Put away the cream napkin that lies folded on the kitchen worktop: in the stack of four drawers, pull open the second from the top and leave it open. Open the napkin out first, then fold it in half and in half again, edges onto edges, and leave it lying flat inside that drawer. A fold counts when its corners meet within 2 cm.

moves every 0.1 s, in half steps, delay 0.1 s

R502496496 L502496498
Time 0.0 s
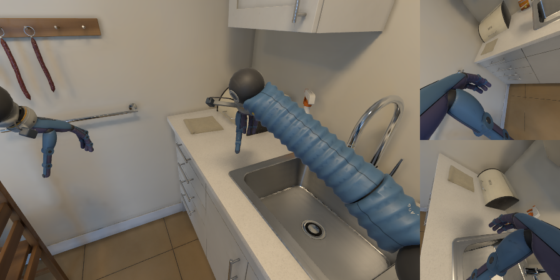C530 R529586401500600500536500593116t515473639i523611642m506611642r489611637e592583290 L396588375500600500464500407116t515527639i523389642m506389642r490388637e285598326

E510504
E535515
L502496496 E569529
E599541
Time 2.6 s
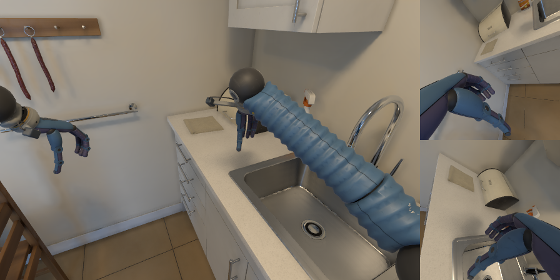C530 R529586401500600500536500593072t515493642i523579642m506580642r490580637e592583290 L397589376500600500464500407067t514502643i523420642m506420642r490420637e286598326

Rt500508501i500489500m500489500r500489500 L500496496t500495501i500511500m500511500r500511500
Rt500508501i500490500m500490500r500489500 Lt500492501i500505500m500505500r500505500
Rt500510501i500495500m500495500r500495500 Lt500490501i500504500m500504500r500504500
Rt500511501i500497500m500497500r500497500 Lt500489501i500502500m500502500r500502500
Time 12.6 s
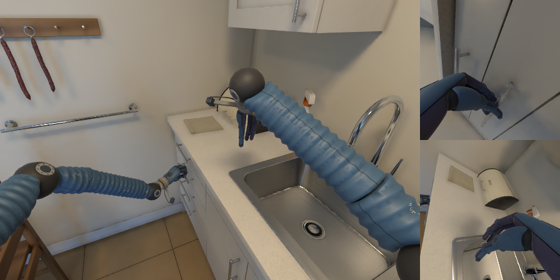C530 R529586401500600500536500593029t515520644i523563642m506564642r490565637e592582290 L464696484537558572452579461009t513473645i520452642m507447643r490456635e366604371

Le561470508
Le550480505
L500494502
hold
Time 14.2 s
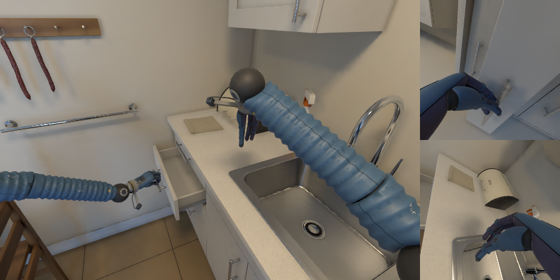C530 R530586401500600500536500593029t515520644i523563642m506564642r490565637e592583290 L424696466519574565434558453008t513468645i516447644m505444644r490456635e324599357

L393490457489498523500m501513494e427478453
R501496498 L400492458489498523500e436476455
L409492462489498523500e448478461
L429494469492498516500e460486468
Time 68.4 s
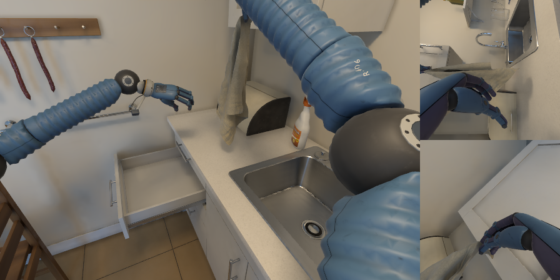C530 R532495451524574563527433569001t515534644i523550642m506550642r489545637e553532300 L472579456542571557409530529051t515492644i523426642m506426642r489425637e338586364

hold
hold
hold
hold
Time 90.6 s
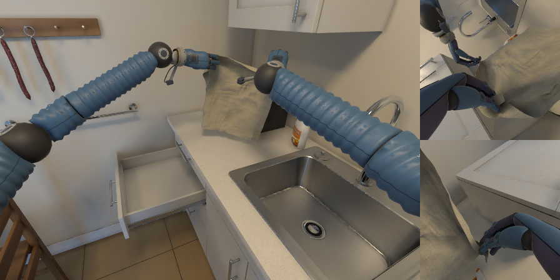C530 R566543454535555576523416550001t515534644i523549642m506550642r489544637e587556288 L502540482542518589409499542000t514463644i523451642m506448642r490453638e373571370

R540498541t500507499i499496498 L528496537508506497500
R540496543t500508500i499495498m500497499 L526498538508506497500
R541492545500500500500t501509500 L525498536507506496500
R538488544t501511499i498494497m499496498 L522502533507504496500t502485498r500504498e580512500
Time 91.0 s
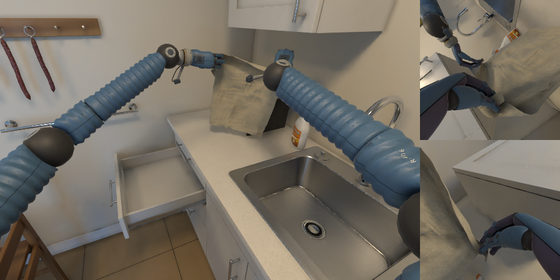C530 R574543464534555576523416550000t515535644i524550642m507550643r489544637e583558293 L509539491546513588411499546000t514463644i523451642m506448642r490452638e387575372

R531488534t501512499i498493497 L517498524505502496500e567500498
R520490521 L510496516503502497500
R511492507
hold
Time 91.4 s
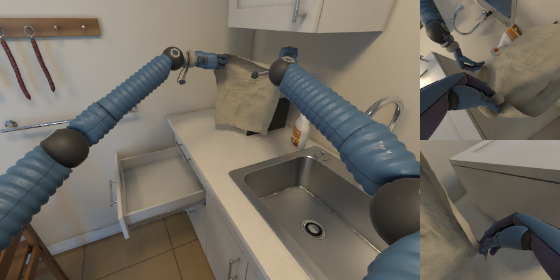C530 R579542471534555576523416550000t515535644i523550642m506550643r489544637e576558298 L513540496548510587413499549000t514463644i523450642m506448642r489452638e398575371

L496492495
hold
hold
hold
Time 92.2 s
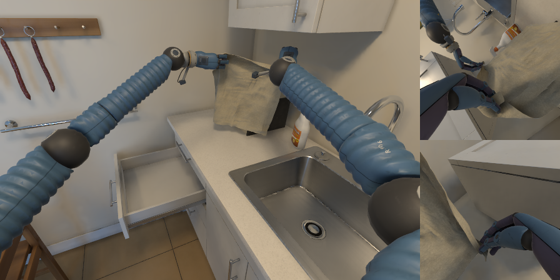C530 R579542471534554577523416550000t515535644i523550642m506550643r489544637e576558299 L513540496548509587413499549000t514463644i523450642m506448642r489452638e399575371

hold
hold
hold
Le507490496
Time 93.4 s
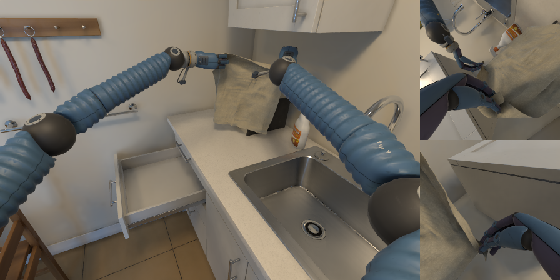C530 R579542471534554577523416549000t515535644i523550642m506550643r489544637e576558299 L513540496548509587413499549000t514463644i523450642m506448642r489452638e394563369

Le516478492
Le518476492
hold
hold
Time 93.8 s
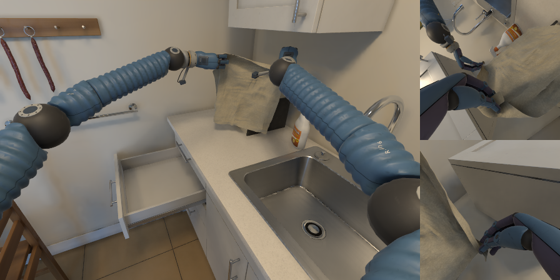C530 R579542472534554577523416550000t515535644i523550642m506550643r489544637e576558299 L513540496548509587413499549000t514463644i523450642m506448642r489452638e394556367

hold
hold
hold
hold
hold
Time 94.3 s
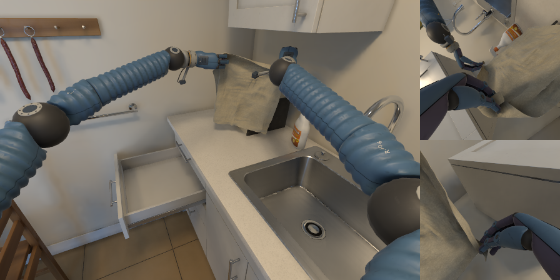C530 R579542472534554577523416550000t515535644i523550642m506550643r489544637e576558299 L513540496548509587413499549000t514463644i523450642m506448642r489452638e394555367

hold
R501502491 L491506492
R502510487497500499500 L490520489498500501500
R499522479 L485536482496500501500e477540512
R497530473496500501500 L483546476494500500500e465554514
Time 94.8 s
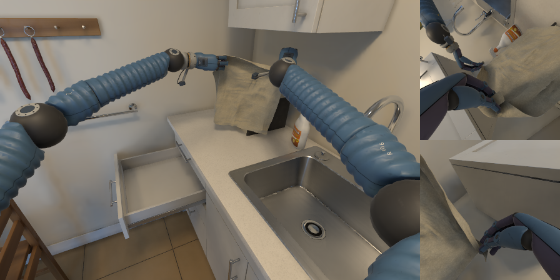C530 R579543471534555576522416550000t515535644i523550642m506550643r489544637e577559298 L512543495548510587413499548000t514463644i523450642m506448642r489452638e391556367

R493536468494500502500 L478550474494500500500e458552512
R494532464494502502500e524508483 L478544467492502501500e461546509
R491534456492502503500 L478540461492502503500r500504498e458544508
R490532453491502505500 L479536457491502503500e460538507
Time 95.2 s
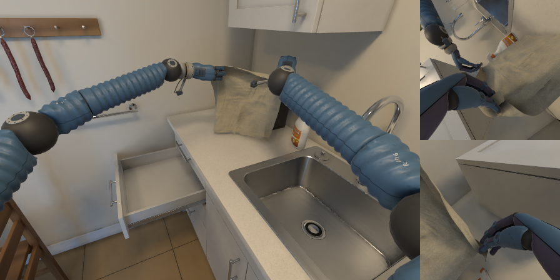C530 R577551465534557575523418552000t515535644i523550642m506550643r489544637e583561293 L510553490548514587413500549000t514463644i523450642m506448642r489451638e380563369

R488536451489500506500 L479532452491502503500e461528505
R483530451489500506500t501508499i499494498 L481526450491502503500e462512500
R482534447487500505500t501509499 L480530448489502506500
R480534448485500505500i498493497 L480528448489502506500
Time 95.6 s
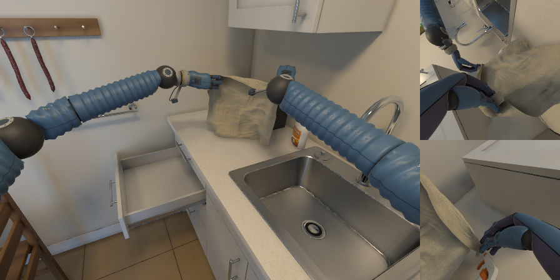C530 R574558456532563571526422557000t515537644i523550642m505547641r489544637e590561287 L505561481548520585413500549000t514463644i523450642m506448642r489453638e369566369

R482532447486500507500t501509499m500498500r500499500 L482528447489502506500
R482532447487498506500 L480528448489502506500
R482532449487498505500 L482530449489502506500e474486492
R483534451487498505500i499492497 L482530449489502506500
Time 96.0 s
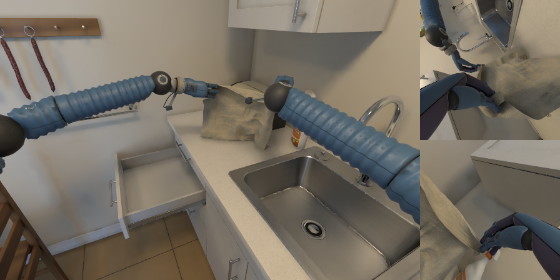C530 R570567445529571565528429565000t514538644i523550643m505546641r489543637e596561281 L501568471548529583414500550000t514463644i523451642m506448642r489453637e359562366

R484532453487498506500 L483530451489502506500
R484532453487498506500 L481532451489502506500
R484532455487498505500t501510499 L481534451489502506500
R485532456487498505500t501508499 L483532455491500505500e480492492
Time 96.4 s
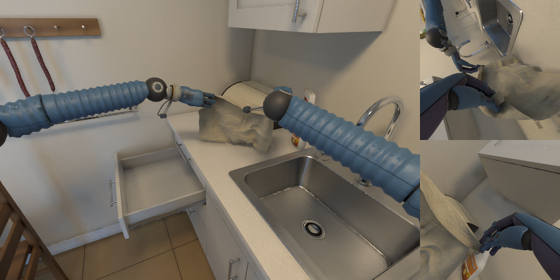C530 R566575435525577558530436571000t515538644i524550643m505546641r489543637e601562275 L498576461548536580414500551000t514463644i523451642m506448642r489454637e352558363

R488524464491498505500t501509498 L488524464493500504500e490494495
R493516475495498504500t501510499 L492514475e496502499
Rt501509499r500499500 L495508487e501510504
R499498496t500505500i498494498 L498500494498502501500e508508506
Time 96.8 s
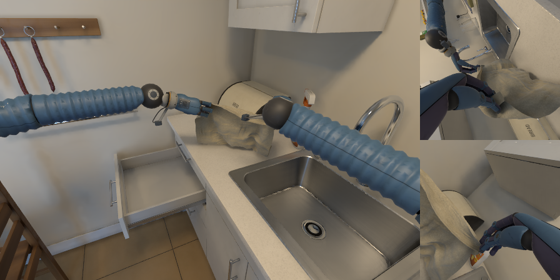C530 R564581427522581554531442575000t515538643i524549643m505546641r489543637e604563272 L495583454547541578414500551000t514463644i523451642m506448642r489454637e347555361

Le508510506
hold
Rt501505499 L501492497
hold
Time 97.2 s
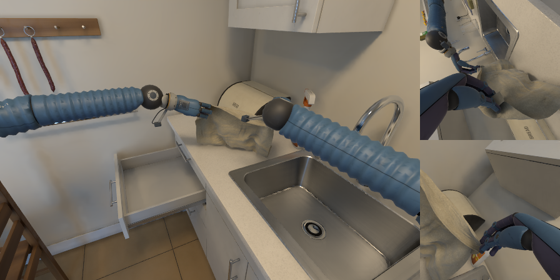C530 R563582427522582553531442576000t515537644i524549643m505546641r489542637e604563271 L495583453547542577415500552000t514463644i523451642m506448642r489454637e347555361

hold
R499496496 L499494498
hold
L501494496
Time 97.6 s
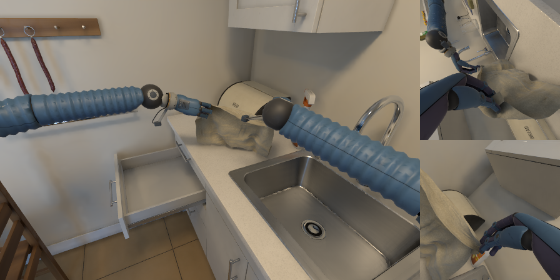C530 R563582427522582553531442576000t515537643i524549643m505546641r489542637e604563271 L495583453547542577415500552000t514463644i523451642m506448642r489454637e347555361

L501494496
hold
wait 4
R498502488498500501500 L497502491498498501500
R495510479 L494512481496498501500
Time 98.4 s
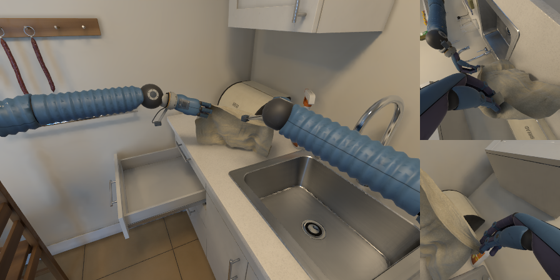C530 R563582427522582553531442576000t515537643i524549643m505546641r489542637e604563271 L495583453547542577415500552000t514463644i523451642m506448642r489454637e347555361

R490522465498500501500 L490520472494498502500
R489530455498500501500 L488528464491496505500
R487534450498500501500 L486532460489496506500
R487534450496500501500 L486532460489496506500
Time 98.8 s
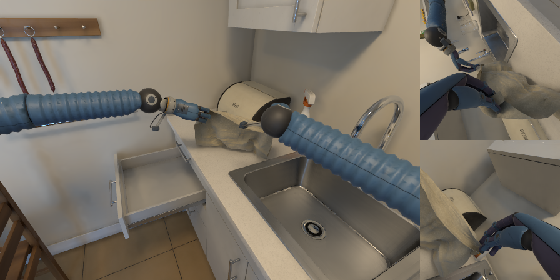C530 R561586421522583552531444577000t515537643i524549643m505546641r489542637e607565268 L493588448545547576414501550000t514463644i523451642m506448642r489453637e344551359

R488536451 L485536463489496504500
R486536452496500501500t501506500 L487532462489496504500e499480492
R487536450t501507500i498494498 L484534461489496504500
R487534450496500501500t501509500i498493498e514514480 L484530459489496504500
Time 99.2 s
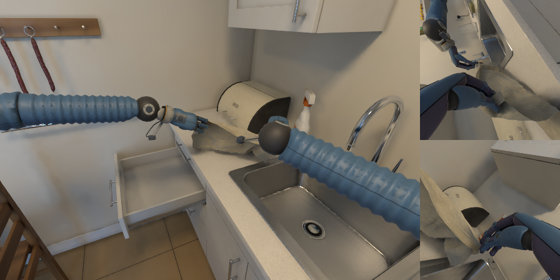C530 R558595411521584551531445578000t515537643i524549643m505546641r489542637e611568263 L490596440541554574412502548000t514463644i523451642m506448642r489453638e342546356

R487536450t501510499i498492497m500499500e514514480 L484532461491496503500
R488536451496500501500t501511498m500498499e511512483 L484534461491496503500
R488534451i498491496 L484532461491496503500
R489536451 L484532461491496503500
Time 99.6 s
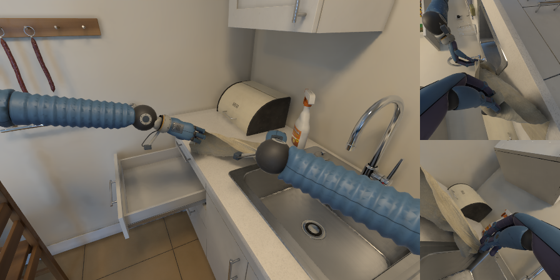C530 R555603400520585549532447579000t515538643i524550644m505546642r489542637e614570258 L486604432538560571411503545000t514463644i523451642m506448642r489451638e341540353

R489540451498500501500t501511499 L484534459489496504500r501504498
R490538453496500501500i497490496m500497499 L484534461491496503500
R490538453 L483534462490496501500
R490538453 L482532460490496501500r500505498
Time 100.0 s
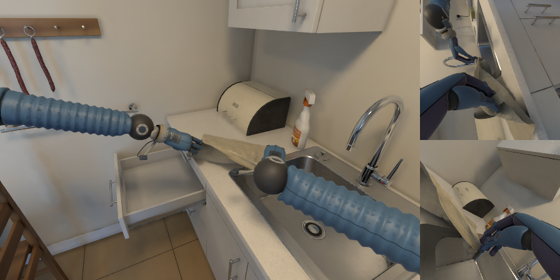C530 R552611391520585548532448579000t515538643i524550644m505546641r489542637e617574253 L483612424534566567410503543000t514463644i523451642m506448642r490449639e341534350

R489540451498500501500 L482532460490496501500
R491538450 L483532462492496501500
R492538452498500501500 L483532462492496501500
R493538454 L483532462490496501500
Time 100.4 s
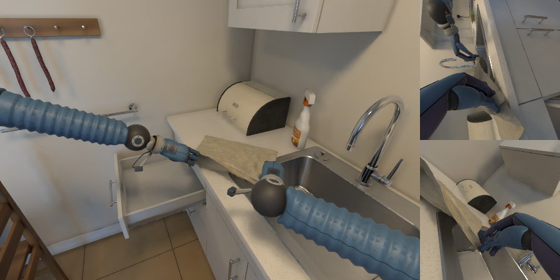C530 R549620381519586548532449580000t515538643i524551644m505545641r489542637e620578249 L480620415532570564409504540000t514463644i523450642m506448642r490447640e341530348

R496528463497502499500e504510492 L486524471492496501500
R497518473 L489516480494496500500r500508496
R499508485 L493506492
R502498495498500501500 L495496498r500508496
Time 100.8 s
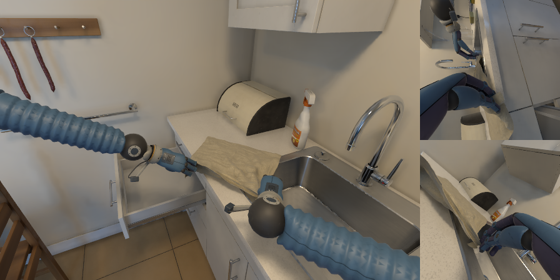C530 R548626373519586547532450580000t516538643i525551644m505545641r489542637e622581246 L477627409529574561408505539000t514463644i523450642m506448642r490446640e342527346

Lr500507497
R504498499
Lr500507497
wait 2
R502496499498502501500 L497496503498502501500r500507497e496518512
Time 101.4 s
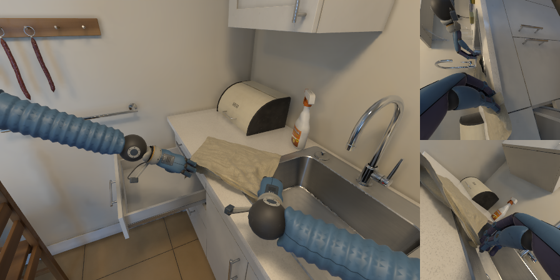C530 R548627373518587546532450581000t516538643i524551644m505545641r489542637e622581246 L477627408529574560408505538000t514463644i523450642m506448642r490445640e342526346

R502496499496506501500 L497498503496506501500e479542520
R502496499493512504500 L496498501493512504500e460580531
R501500502488516508500 L492502503490518508500e450618540
R499498504486518509500 L490500508489522510500e456620538
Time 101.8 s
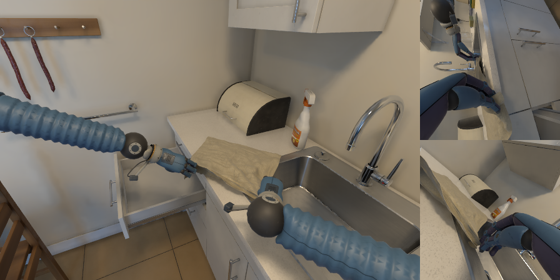C530 R548627373519588543537453580000t516538643i524551644m505545641r489542637e621580247 L477627408530577557410504543000t514463644i523450642m506448642r490445640e339533348

R499496504484518510500 L490500508489524510500r500506497
R501496502484518510500 L493498504489524510500
R503496501486518509500 L495498504487524511500
R503498501486518509500 L497498503487524513500r500505498
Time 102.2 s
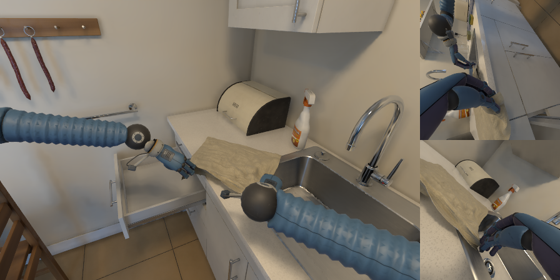C530 R547628373517594531550465579000t516538643i524551644m505545641r489542637e618578253 L476628408532583545418500558000t514462644i523451642m506448642r490446639e333551354

R501498502484518510500 L497500503489526512500
R503498501484520510500 L497500503489526510500
R501498502486520509500 L497500503487524511500e529540524
R501498502486518509500t500509499i498491496 L496500501487524513500
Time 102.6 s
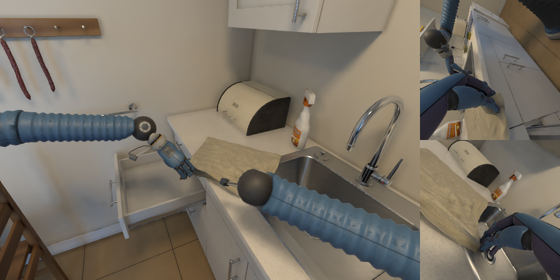C530 R547628373513597519562477575000t516538643i524550644m505545641r489542637e615576258 L475629408531589532430499572000t513462644i523451642m506448642r490447638e337558358

R501498502486518509500t500506499i498493497m500499500 L496500501487524513500
R501500502488514508500t500504499 L498500501491520510500m499506498
R503500501491510505500 L499498503494514506500
R501498497495506504500 L500498500496508506500t503485498
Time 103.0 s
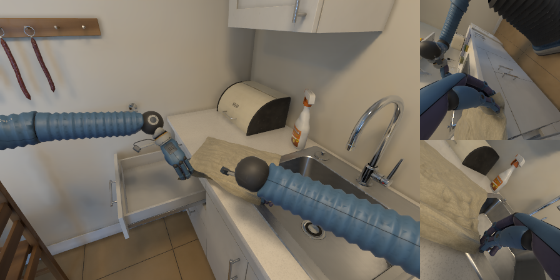C530 R547629373508599508572488568000t515538643i524550644m506545642r489542637e612575263 L475630408528594519443500582000t513462644i523451642m506448642r490448638e343562362

L499496498499504503500i498509497
R499496498t500506499
Rt500507500i498492497
Rt500508499i498491496m500498499
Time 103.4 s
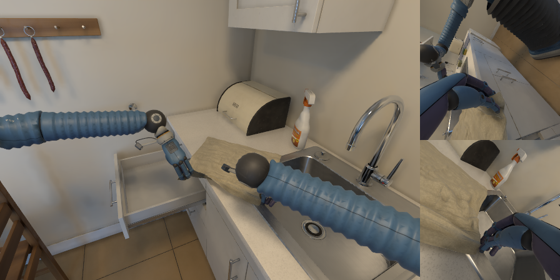C530 R547629373507600506574491566000t515538643i524550644m506545642r489542637e612575264 L475631408527595516447500585000t513462644i524451642m505449642r490449638e345563363

Rt500506499i498493497
R499498496t500505499m500499499
R494498496m500499500 Lt502495500i499501498m501499499r500497499
R492498494 Lt502512501i499489500m501490500r500490500
R490496495 Lt502522501i500482500m500485500r500490499
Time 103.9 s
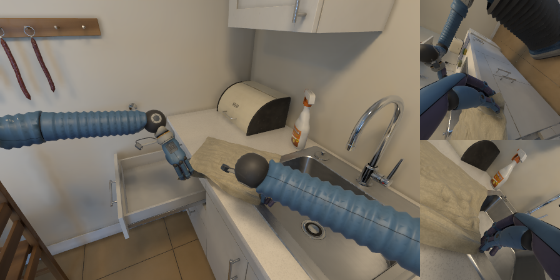C530 R546629373507600506574491566000t515538643i524550644m506546642r489542637e612575264 L475631408527595517447500585000t513462644i523450642m506447642r490447637e345563363

R488496496i499493497 Lt501523500i500483501m500486500r500488500
Lt500513500i500491501r500491500
Rt500505500 L499494496i500498500m500498500
R501498497t500497501i499501499m501506500r500508501 L494480496r500498500
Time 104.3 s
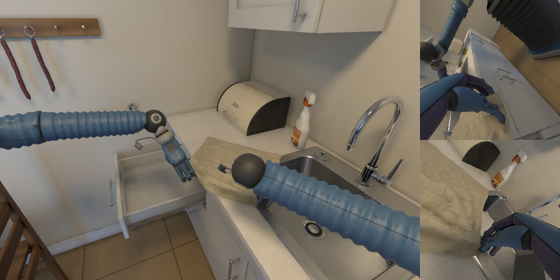C530 R545629373507600506574491566000t515538643i524549644m506545642r489542637e611575265 L474631408527595516447500585037t515485644i523432643m506432642r490433637e345563363

Rt500485501i499511499m501517501r500513500 L489462493
Rt500479501i500518499m500520500r500524500 L487448492e494486494
Rt500482501i500516500m500515500 L485442494500496500500e496480493
Rt500490500 L488442508498488501500e497478492
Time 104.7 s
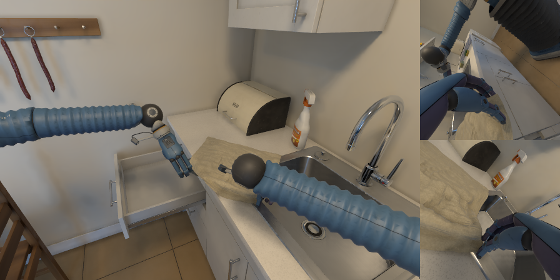C530 R545629373507600506574491566026t515521644i524563642m506563642r489561637e611575265 L472623407527595517446500584037t515485645i523433642m506433642r489432637e343561361

R499492498t500494500r500504500 L494446525498480501500e505480496
R501482496m500501500 L501460540498472501500e513484500
R504466492 L507472551496466501500e517502507
R506452492t500501500 L508480554496464501500e518514511
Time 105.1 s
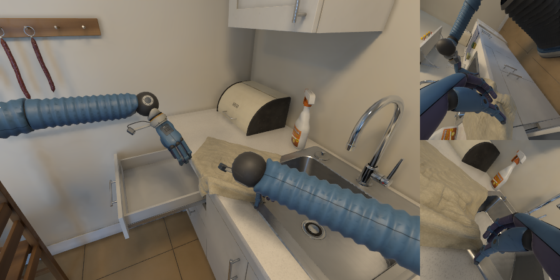C530 R545626372507600506574491566039t515514645i523568643m506567642r489568637e611575265 L471614414523595519433501574037t515485645i523433642m506433642r489432637e342555359

R507444496500498500500 L508482554498464501500
R509442508500490500500 L508480554500464500500
R515444525500482500500 L508480554498464501500
R524446545500474500500 L511482556498464501500e532488506
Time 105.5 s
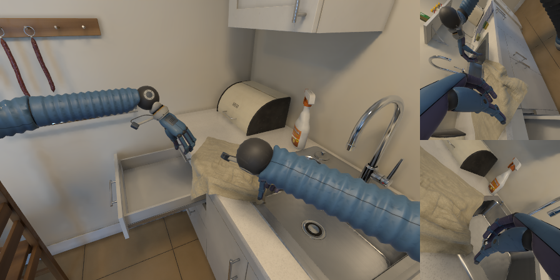C530 R547616373506600506571491570038t515515645i523568643m506568642r489568637e612571263 L472610427517596522416502554037t515485645i523433642m506433642r489432637e345556361

R526450559500468500500 L516484554498464501500e537480504
R528452562500466500500 L518486553498464501500e542482507
R526454559502468499500 L520488552498464501500e547484507
R520462546503474501500 L523492554499464503500e553482505
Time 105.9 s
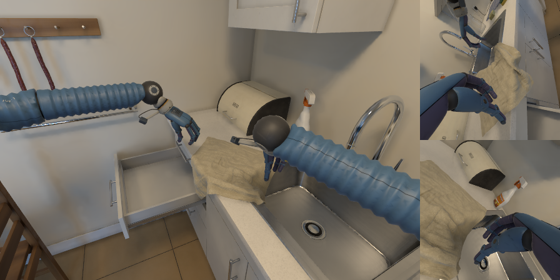C530 R552606386505600506554492584038t515515645i523568643m506568642r489568637e611568263 L475608439510597523405503530037t515485645i523433642m506433642r489432637e351551361

R513474532503482501500 L526494550499464503500e562482508
R507484514 L530494551499464503500e563494510
L530498551499464503500e565510516
R499498498500500500500 L534502550499464504500
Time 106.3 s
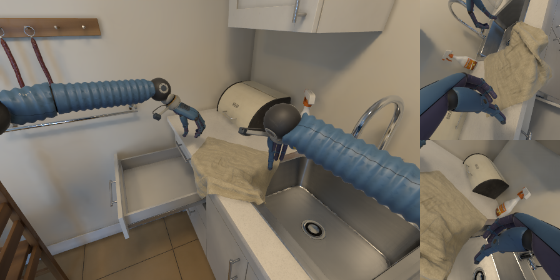C530 R555601392504600508544491589038t515515645i523568643m506568642r489568637e611567264 L481608450502597523400501504037t515485645i523433642m506433642r489432637e362547362

L537502551499464504500
L538500550499464504500
L536502549499466503500
L536502549499466503500
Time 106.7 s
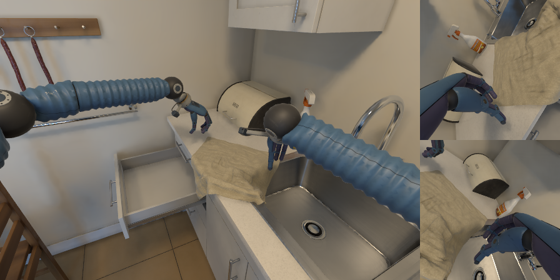C530 R555602392504600507544492589038t515515645i523568643m506568642r489568637e611568264 L488609462494598520403498478037t515485645i523433642m506433642r489432637e377546364

L532502544499468504500
L524502534501476504500e572528507
L516500522501484502500e553528505
hold
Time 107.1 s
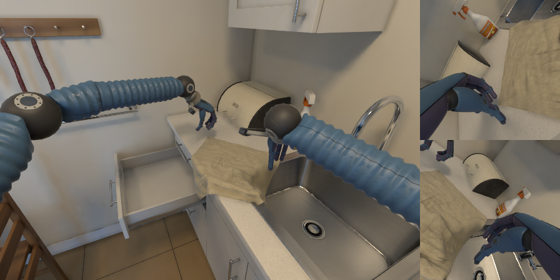C530 R555602392504600507544492589038t515515645i523568643m506568642r489568637e611568264 L494610470488598517409496458037t515485645i523433642m506433642r489432637e393548364

hold
L496496499502500499500
hold
hold
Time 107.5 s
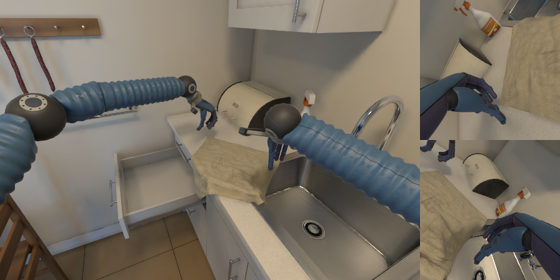C530 R555602392504600507544492589038t515515645i523568643m506568642r489568637e611568263 L495610471487598517410496456037t515485645i523433642m506433642r489432637e395548364

hold
R496496499 L495498498
R494496500 L492498496
L493498498
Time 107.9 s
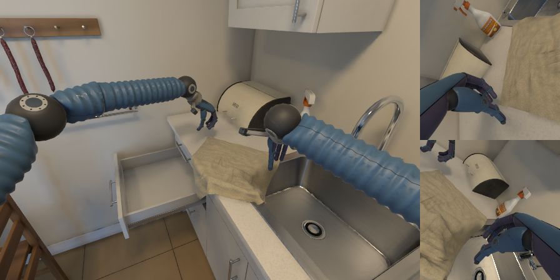C530 R555602392504600507544492589038t515515645i523568643m506568642r489568637e611568264 L494610471487598517410496457037t515485645i523433642m506433642r489432637e395548365

hold
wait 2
R497496499
R496498499
R494500500499500504500e496504508
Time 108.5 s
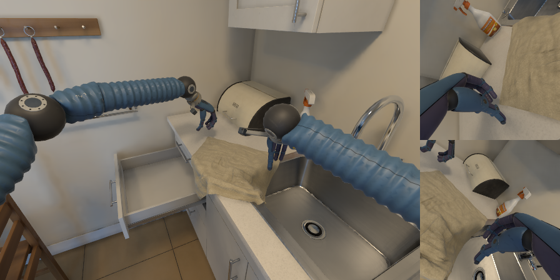C530 R554602392504600507544492589038t515515645i523568643m506568642r489568637e610568264 L494610471487598517410496457037t515485645i523433642m506433642r489432637e394548365

R489504499499500509500e498502505
R484508497498500513500e499502503
R480514496498500518500e501508502
R476520498497500522500e499510504
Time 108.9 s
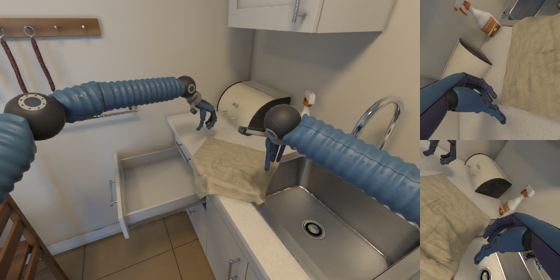C530 R551604392496600506545496589038t515515645i523568643m506568642r489568637e610567264 L494610471487598517410496457037t515485645i523433642m506433642r489432637e395548365

R472516499496502527500e499502503
R467518497496504531500e501508502
R463516496495506535500e501508502
R459514497493506541500e499510504
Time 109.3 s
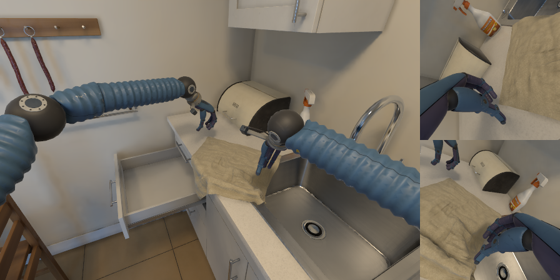C530 R545609392476597504546508588038t515515645i523568643m506568642r489568637e611568263 L494611471487598517410496457037t515485645i523433642m506433642r489432637e395549365

R457514498492508545500e501510502
R457514498492512549500e503514501 Le515520506
R458504500493516553500e502510499
R459496504492518556500e503508497
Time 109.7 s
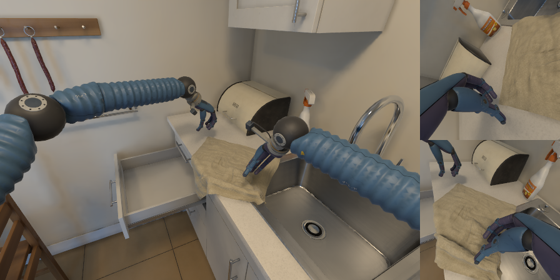C530 R534611391445584501546529584038t515515645i523568643m506568642r489568637e612569262 L494611471487598517410496457037t515485645i523433642m506433642r489432637e395548365

R464488506489520559500e502512499 L497496497
R468478511488524563500e502512499
R476478517487528566500e501512497
R486470526485532567500e502512499 Le514514504
